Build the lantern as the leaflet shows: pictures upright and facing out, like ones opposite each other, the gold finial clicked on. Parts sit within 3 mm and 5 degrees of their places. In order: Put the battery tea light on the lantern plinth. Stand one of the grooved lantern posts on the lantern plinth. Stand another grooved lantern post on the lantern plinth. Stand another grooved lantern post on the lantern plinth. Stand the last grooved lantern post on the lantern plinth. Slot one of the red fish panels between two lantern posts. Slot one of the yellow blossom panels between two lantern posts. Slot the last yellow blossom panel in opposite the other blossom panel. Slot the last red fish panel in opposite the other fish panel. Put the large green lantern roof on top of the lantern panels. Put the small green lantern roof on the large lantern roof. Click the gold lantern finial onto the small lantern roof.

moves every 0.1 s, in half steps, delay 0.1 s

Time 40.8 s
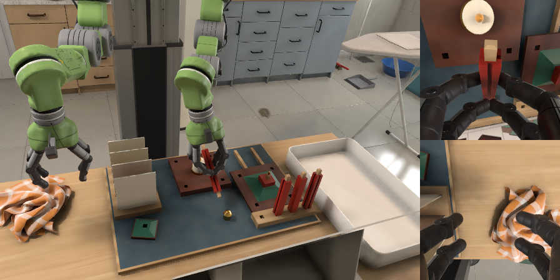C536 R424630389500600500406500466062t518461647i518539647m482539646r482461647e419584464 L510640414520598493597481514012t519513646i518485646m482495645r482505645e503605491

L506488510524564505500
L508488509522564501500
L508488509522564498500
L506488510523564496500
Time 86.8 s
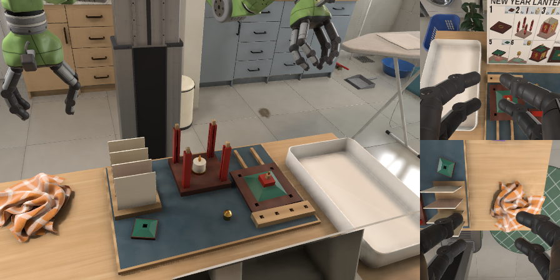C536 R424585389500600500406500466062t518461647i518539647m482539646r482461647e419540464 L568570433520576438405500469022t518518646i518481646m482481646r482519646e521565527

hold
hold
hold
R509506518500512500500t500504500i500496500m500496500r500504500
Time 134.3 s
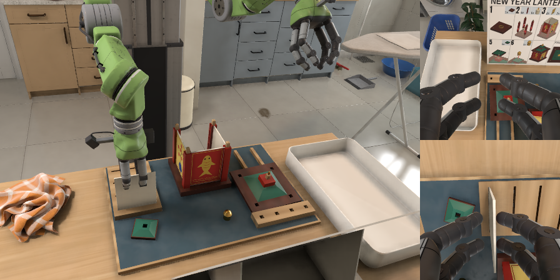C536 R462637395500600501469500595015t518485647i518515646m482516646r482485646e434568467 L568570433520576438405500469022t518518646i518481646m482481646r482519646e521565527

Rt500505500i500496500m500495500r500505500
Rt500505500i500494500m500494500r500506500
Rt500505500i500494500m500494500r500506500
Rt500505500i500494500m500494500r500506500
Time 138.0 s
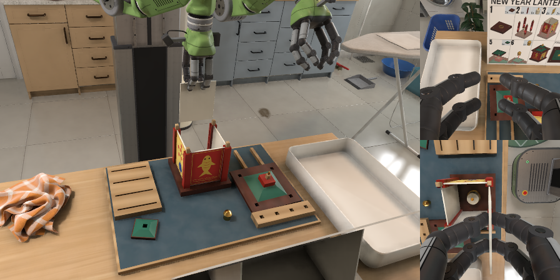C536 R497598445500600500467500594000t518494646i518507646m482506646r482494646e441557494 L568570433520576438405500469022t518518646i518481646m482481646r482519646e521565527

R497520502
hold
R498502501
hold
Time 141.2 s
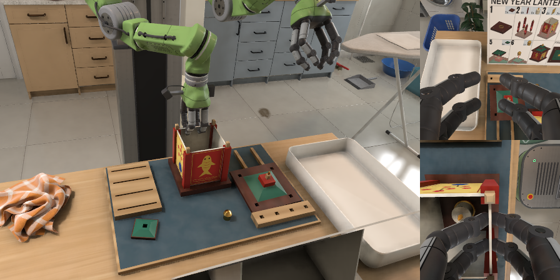C536 R497632445500600500467500594000t518494646i518507646m482507646r482493646e438574496 L568570433520576438405500469022t518518646i518481646m482481646r482519646e521565527

Rt500517490i500475485m500475485r500524486
Rt500506497i500491496m500491496r500509496
Rt500499500i500501500m500501500r500499500
Rt500499500i500501500m500501500r500499500
Rt500499500i500501500m500501500r500499500
Rt500498500i500501500m500501500r500498500
Rt500494500i500505500m500505500r500494500
Rt500494500i500506500m500506500r500493500
Rr500495500
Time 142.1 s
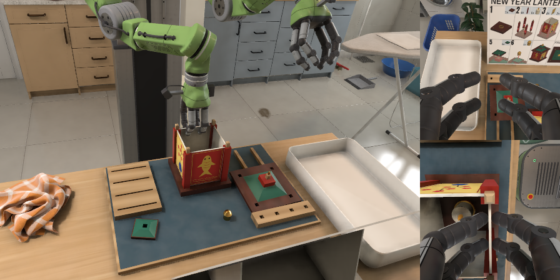C536 R496632445500600500467500594007t518488646i518512646m482511646r482488646e438574496 L568570433520576438405500469022t518518646i518481646m482481646r482519646e521565527

hold
R497496502t500499500 L497500502t501504500i500497500m500496500r500504500
R497480502 L492506495t501509500i500491500m500491500r500509500
R498460501 L487518489t500513500i500487500m500487500r500513500
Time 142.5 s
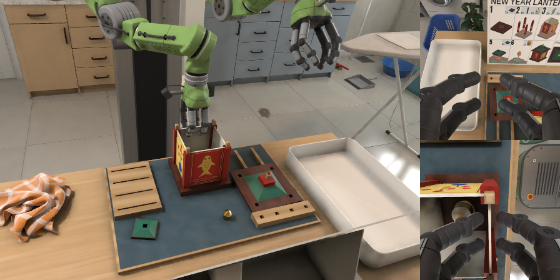C536 R496631445500600501467499594014t518485646i518515646m482515646r482485646e438574496 L568571433520576438405500469025t518521646i518479646m482480646r482520646e521565527

R495452496 L481544483
R484454489 L476568479500498500500
R468458470 L472582477
R453462451 L472588477500498500500
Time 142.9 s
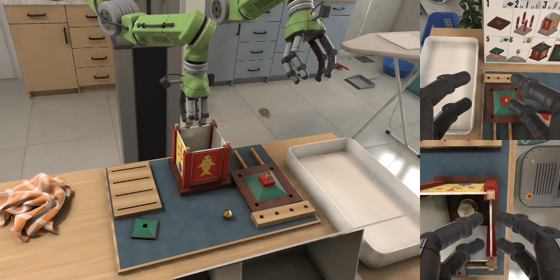C536 R494621443501600500467500594014t518485646i518515646m482515646r482485646e438570494 L564582429520576439405500468048t518532646i518468646m482468647r482532647e518570528

R440470438 L474590476500498500500
R431478431 L474590476499498498500
R428484426 L475590478501498497500
R428488426 L475592478500498500500
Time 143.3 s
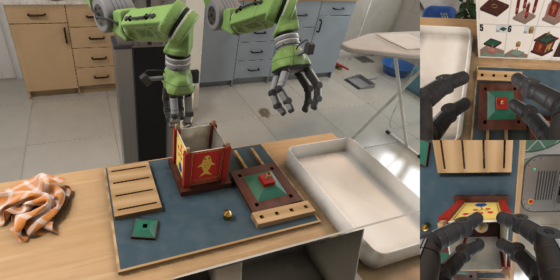C536 R481616429501600501467499594014t518485646i518515646m482515646r482485646e435567488 L559602423522577440406500467049t518532646i518467646m482468647r482532647e516575529

R429492428 L476592479500498500500
R429494428 L478592483500498500500
R428496426 L481586483
R429498428 L482578485497498499500
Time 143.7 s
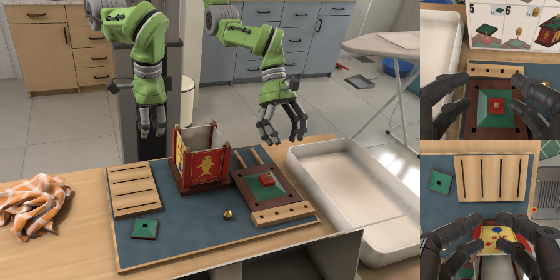C536 R466614412501600501467499594014t518485646i518515646m482515646r482485646e432564479 L554623418522578441406501465049t518532646i518467646m482468647r482532647e515579528

R433498430 L486562492
R436500436 L492542498
R451500452 L496520500500500500500
R467498468
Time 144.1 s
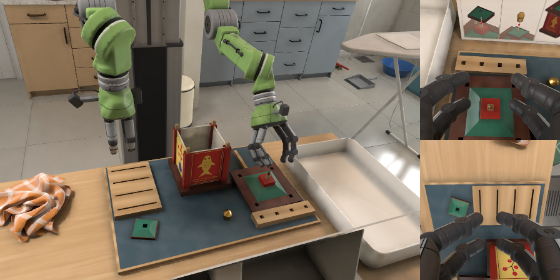C536 R452615397501600501467499594014t518485646i518515646m482515646r482485646e429560469 L552635416523577441406501465049t518532646i518467646m482468647r482532647e515581527

R485498486
R495498499
hold
hold
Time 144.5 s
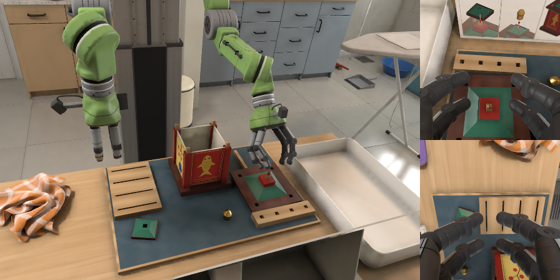C536 R449615394500600501467499594014t518485646i518515646m482515646r482485646e428560468 L552635416523577441406501465049t518532646i518467646m482468647r482532647e515581527

hold
hold
L500500500
hold
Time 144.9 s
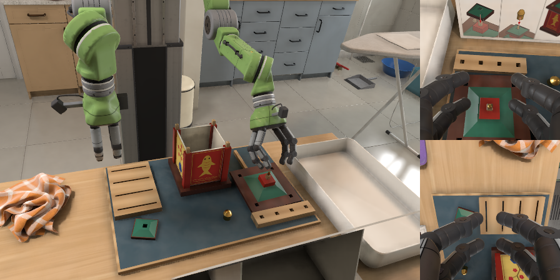C536 R449615394500600501467500594014t518485646i518515646m482515646r482485646e428560468 L552635416523577441406501465049t518532646i518467646m482468647r482532647e515581527

L498500501
hold
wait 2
L500514504
L499530505
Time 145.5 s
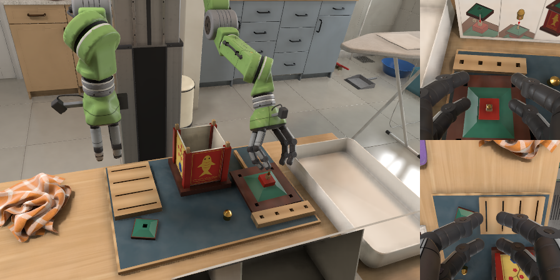C536 R449615394500600500467500594014t518485646i518515646m482515646r482485646e428560468 L552636416523577441406501465049t518532646i518467646m482468647r482532647e515581527

L497542507
L497542507498500501500
L497538507
L499530505
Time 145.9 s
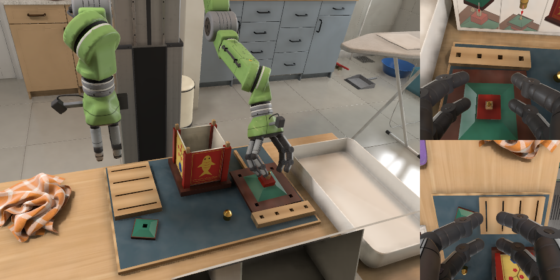C536 R449615394500600500467500594014t518485646i518515646m482515646r482485646e428560468 L552645417523577441406500465049t518532646i518467646m482468647r482532647e515583527

L498526504
L499522503
L499512503
hold
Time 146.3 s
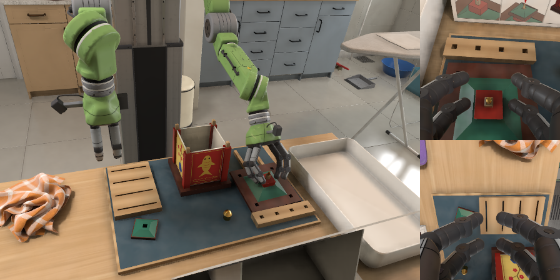C536 R449615394500600500467500594014t518485646i518515646m482515646r482485646e428560468 L551650417523577440406500465049t518532646i518467646m482468647r482532647e515583527

hold
Lt500498500i500502500m500503500r500497500
Lt500492500i500508500m500508500r500492500
Lt500489500i500512500m500512500r500488500
Lt500495500i500505500m500504500r500496500
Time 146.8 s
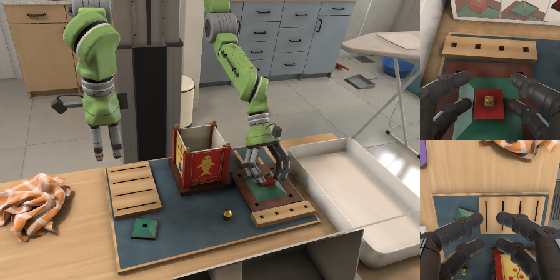C536 R449615394500600501467500594014t518485646i518515646m482515646r482485646e428560468 L551650417523577440406500465039t518527646i518472646m482473647r482528647e515583527

Lt500495499i500508498m500509498r500491498
Lt500490496i500517494m500520493r500481493
Lt500482492i500527488m500531487r500470487
Lt500484493i500523489m500531486r500470486
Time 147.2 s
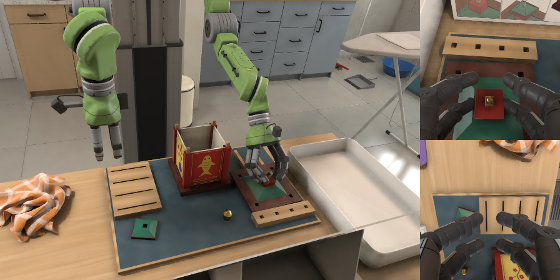C536 R449615394500600501467500594014t518485646i518515646m482515646r482485646e428560468 L551651417523577440406500465013t518516644i518487643m482476646r482523646e515583527

Lt500492497i500511495
Lt500498500i500502500m500528488r500473489
Lt500500501i500500501m500525490r500476490
Lt500502501i500498502m500522492r500479492
Lt500503501i500496502m500520493r500481493
Lt500504501i500495502m500518494r500483494
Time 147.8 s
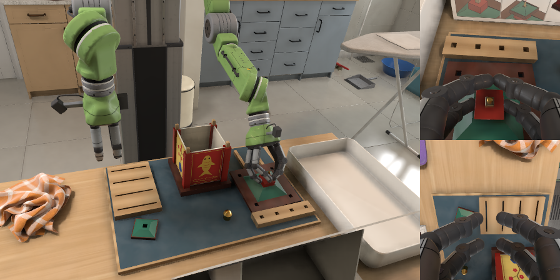C536 R449615394500600501467500594014t518485646i518515646m482515646r482485646e428560468 L551651417523577440406500465000t518511642i518495640m482477646r482523646e515583527

Li500495502m500516495r500485495
L499494503i500497501r500484495
L499482503t500498500i500502499m500520493r500480493
L501468502t500496498i500506497m500523491r500477491
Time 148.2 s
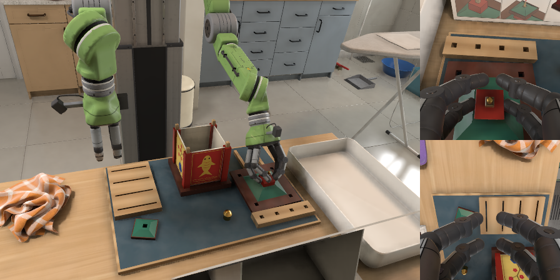C536 R449615394500600501467500594014t518485646i518515646m482515646r482485646e428560468 L551649418523577440406500465006t518513643i518491642m482477646r482523646e515583527

L500458500t500495498i500507497m500524490r500476491
R499498503 L498450501t500498499i500503499m500523491r500478492
L499434503499500498500t500501500i500499500m500521492r500479492
L501416502497500499500t500502501i500497501m500519493r500481493e499494505
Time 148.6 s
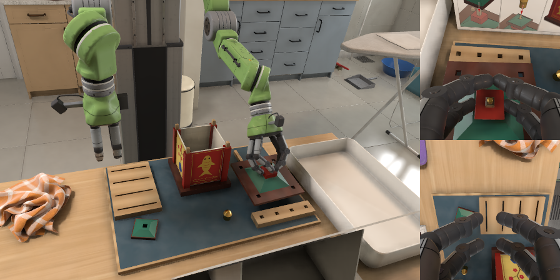C536 R449615394500600501467500594014t518485646i518515646m482515646r482485646e428560468 L551638418523577440406501465000t518510641i518496640m482477646r482523646e514582529

L499404503497502499500t500503501i500496502m500518494r500482494
L499400503497502499500t500502501i500498501m500519493r500481493
L498412501497502499500t500501500
L492430502497500499500t500498499i500502499m500521492r500479492
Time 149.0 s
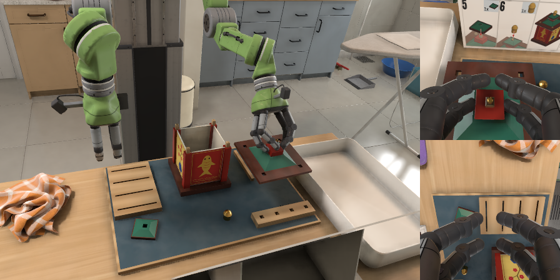C536 R449615394500600501467500594014t518485646i518515646m482515646r482485646e428560468 L551619418523575438406500466004t518513642i518493641m482477646r482523646e514579530

L477442509497500499500i500503499m500522492r500478492
L457450514497502499500t500497499i500504498m500523491r500477491
L431460520497502499500
L410470525497502499500t500499500i500501500r500478492
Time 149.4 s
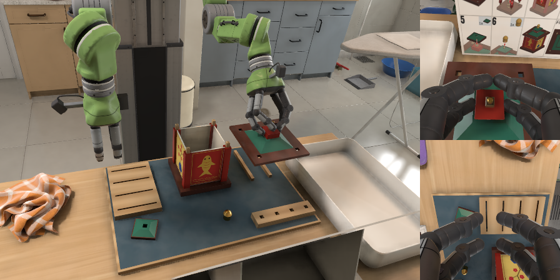C536 R449615394500600501467500594014t518485646i518515646m482515646r482485646e428560468 L542608420523573436406500466000t518510641i518496639m482477646r482523646e511578534

L402480530496502498500t500501500i500499500m500521492r500479492
L399490530495502499500t500502501i500498501m500520493r500480493
L398500528t500503501i500497501m500518493r500482493
L401508529497502499500t500502501m500519493r500481493
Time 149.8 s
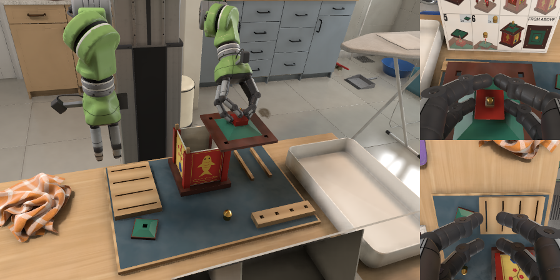C536 R449615394500600501467500594014t518485646i518515646m482515646r482485646e428560468 L520606426523571434405500467002t518512642i518494640m482477646r482523646e508578543

L411514527497502499500t501500500i500499500m500520493r500480493
L425520523t500498499i500502499m500522492r500478492
L448522515t500497498i500503498m500523491r500477491
L470520508t500498499i500503499
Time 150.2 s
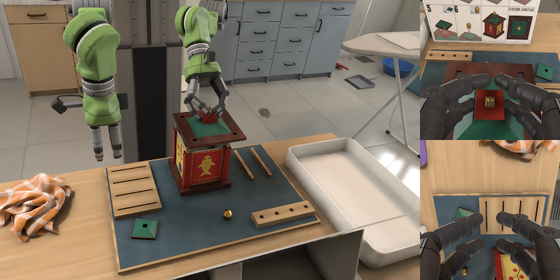C536 R449615394500600501467500594014t518485646i518515646m482515646r482485646e428560468 L504610430523570433405501468001t518511641i518494640m482477646r482523646e508579546

L487512505t500499500i500501500
Li500501500
hold
Li500500501m500522492r500478492
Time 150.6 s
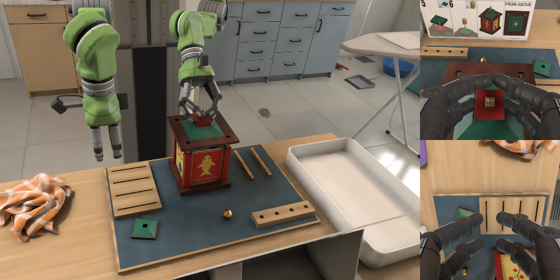C536 R449615394500600501467500594014t518485646i518515646m482515646r482485646e428560468 L503612430523570433405500468000t518510641i518495639m482477646r482523646e508579547

Lt500501501i500498501m500521493r500480493
L501498502t500502501m500520493
L501502502t500502501i500497501m500518494r500482494
L501508502t500502501i500497501m500517494r500483494
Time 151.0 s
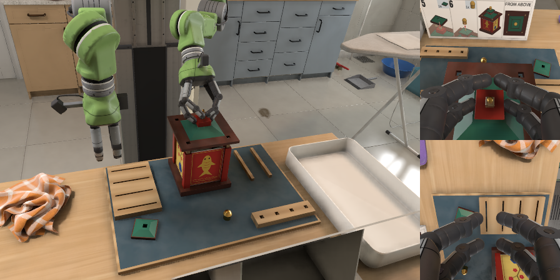C536 R449615394500600501467500594014t518485646i518515646m482515646r482485646e428560468 L503612430523570433405500468002t518512642i518494641m482477646r482523646e508579547

L501510502
L501508502498500501500t500501500
L499506503m500518494r500482494
L499508503t500500499i500501500
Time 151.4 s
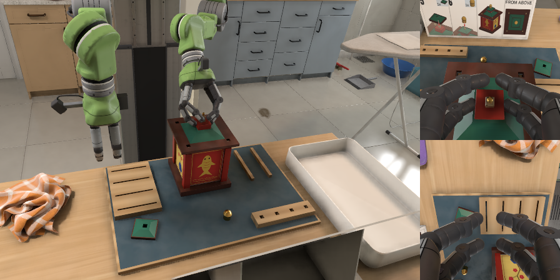C536 R449615394500600501467500594014t518485646i518515646m482515646r482485646e428560468 L503614430523570432405500468006t518513643i518492641m482477646r482523646e508580547

L499508503t500498499i500503499m500521493r500480493
L499508503t500496498i500505497m500523491r500477491
L499508503t500496498i500506497m500525490r500476490
L501508502t500497499i500504498m500524490
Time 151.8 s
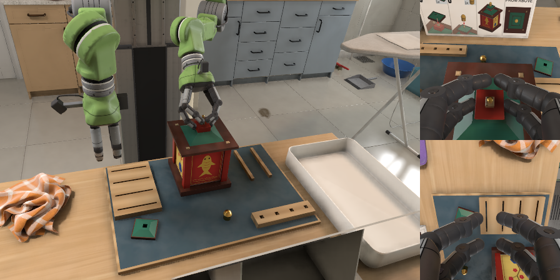C536 R449615394500600501467500594014t518485646i518515646m482515646r482485646e428560468 L503616430522570432405500468000t518510641i518496639m482477646r482523646e508580547

L501504502t500499500i500501500m500523491r500477491
Lt500500501i500500501
L500498504t500501501i500499501m500522492r500478492
Lt500501501i500498501m500521493r500480493
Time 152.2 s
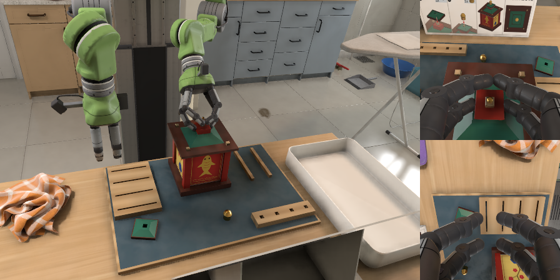C536 R449615394500600501467500594014t518485646i518515646m482515646r482485646e428560468 L503617430522570432405500468000t518511642i518495640m482477646r482523646e508580547

L499498503t500503501i500496501m500518494r500482494
Lm500517494r500483494
Lt500506502i500493503m500513496r500488496
Lt500514503i500483505m500500499r500500499
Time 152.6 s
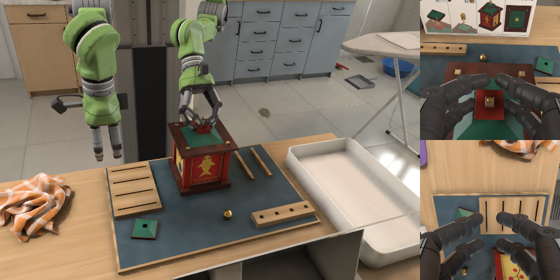C536 R449615394500600501467500594014t518485646i518515646m482515646r482485646e428560468 L503617430522570432405500468007t518514643i518491641m482477646r482523646e508580547

Lt500522503i500473505m500488500r500512500
Lt500520502i500475503m500485500r500515500
Lm500486501r500514501
Lm500493500r500507500
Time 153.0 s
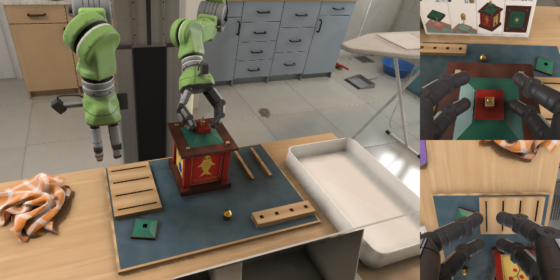C536 R449615394500600501467500594014t518485646i518515646m482515646r482485646e428560468 L503617430522570432405500468057t518537646i518464646m482463646r482537646e508580547

Lm500498500r500502500
Rt500498500i500502500m500502500r500498500
R504496502500494500500t500492500i500507500m500508500r500493500 L501484502
R510494501500486500500t500487500i500513500m500513500r500487500e505486497 L499462503
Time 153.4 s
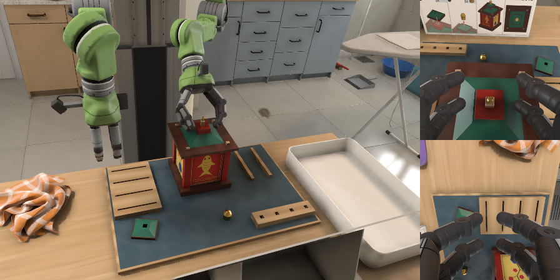C536 R449615394500600501465500594019t518482646i518518646m482517646r482482646e428560468 L503616430522570432405500468061t518538646i518462646m482461646r482539646e508580547

R516498500500474500500t500485500i500516500m500516500r500484500 L499446503
R522508501500464500500 L501442502
R526516501498452501500 L511452503e498496489
R528520500497442499500i500502500 L525468504e500500496
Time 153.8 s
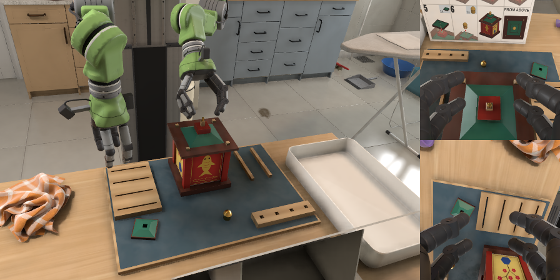C536 R454616393500600501442499581049t518467646i518533647m482532647r482467646e430558467 L504605430522570432405500468061t518538646i518462646m482461646r482539646e508578546

R526522501499436498500 L551486504e502500503
R526522501500436500500 L579498504e502500511
R525524499498436501500 L596508506e502502511
R523526500499436498500 L605512508e500504507
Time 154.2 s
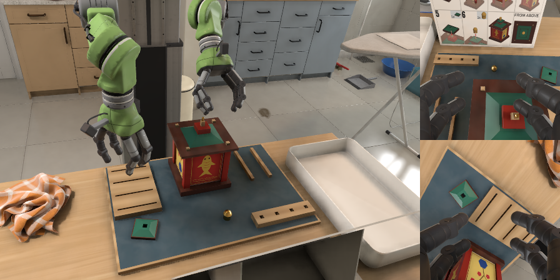C536 R460622393500600501411499545050t518467646i518533647m482533647r482467646e433558465 L519604431522570432405499468061t518538646i518462646m482461646r482539646e508578548

R523528500499436498500 L607518508e498506501
R524532502499440498500 L606520507
R522534501499460498500 L605522505
R516532500497482499500 L606524507
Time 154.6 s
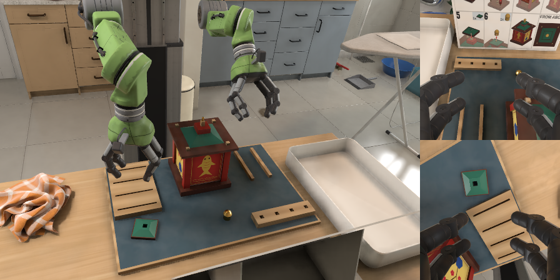C536 R465629393500600501400500505050t518467646i518533647m482533647r482467646e436558464 L543609432522570432405499469061t518538646i518462646m482461646r482539646e508579547

R510522501 L604522506
L599522506
R499498503500500500500 L580518506
L557514506
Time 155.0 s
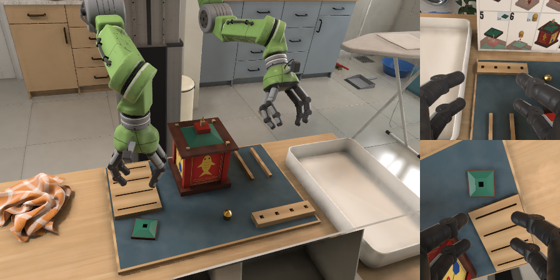C536 R466632393500600500400500503050t518467646i518533647m482533647r482467646e436559464 L564614433522570432405499469061t518538646i518462646m482461646r482539646e512580542

L531508505
hold
hold
hold
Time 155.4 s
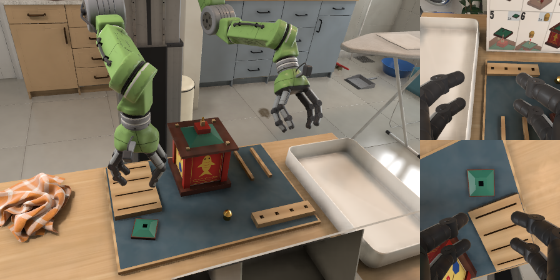C536 R466632393500600500400500503050t518467646i518533647m482533647r482467646e436559463 L568615433522570432405499468061t518538646i518462646m482461646r482539646e513581541

hold
hold
B502500500
B510500500
L500498500 B521500500
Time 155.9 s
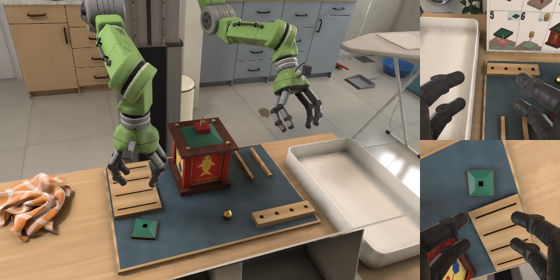C536 R466632392500600500400500503050t518467646i518533647m482533647r482467646e437559462 L568615433522570432405500468061t518538646i518462646m482461646r482539646e513581539

B529500499
B529500499
B520500500
hold
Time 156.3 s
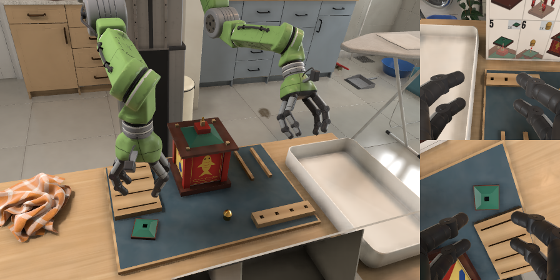C536 R470633380500600500400500503050t518467646i518533647m482533647r482467646e441559451 L572615421522570433405500468061t518538646i518462646m482461646r482539646e517580528

hold
hold
hold
hold
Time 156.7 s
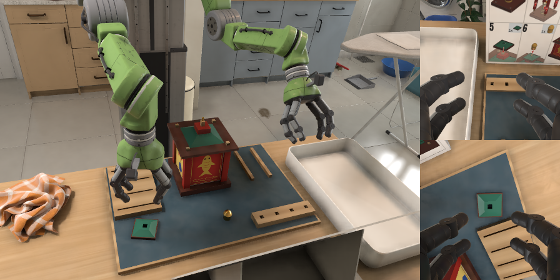C536 R470631382500600500400500503050t518467646i518533647m482533647r482467646e440559452 L571614422523570432405500468061t518538646i518462646m482461646r482539646e516580529

hold
hold
hold
hold
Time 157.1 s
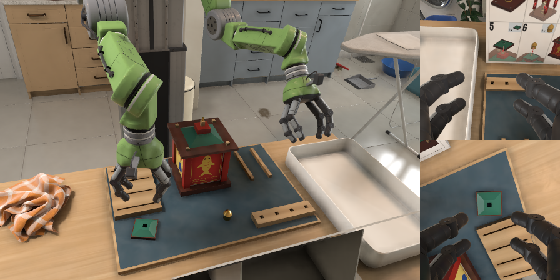C536 R470633380500600501400500503050t518467646i518533647m482533647r482467646e441559451 L572615420522570433405500468061t518538646i518462646m482461646r482539646e517581528

hold
R497498507 L497498507
R498514501e503512493 L500512500e503514493
R499532498e501530495 L501532497e504532495
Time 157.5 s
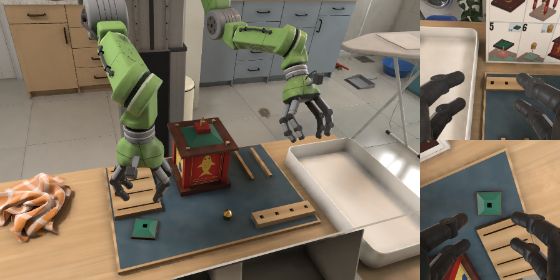C536 R470632381500600500400500503050t518467646i518533647m482533647r482467646e441560451 L572615422522570432405500468061t518538646i518462646m482461646r482539646e517581528

R502546499e501540497 L501546497e501542497
R502544499e501540497 L499546498e502542499
R499538503e501540497 L498540504e500540500
R498524504e500536500 L497526507e502536499
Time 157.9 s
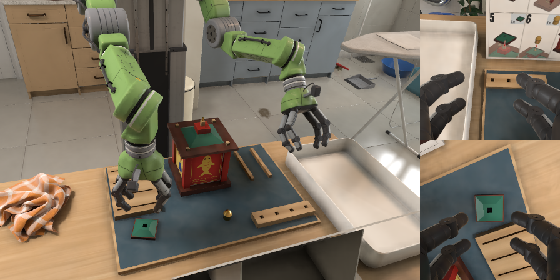C536 R470642380500600500400500503050t518467646i518533647m482533647r482467646e441569451 L572625420522570432405500468061t518538646i518462646m482461646r482539646e517591528

R498510504
R498500504
L500498500
L500502500
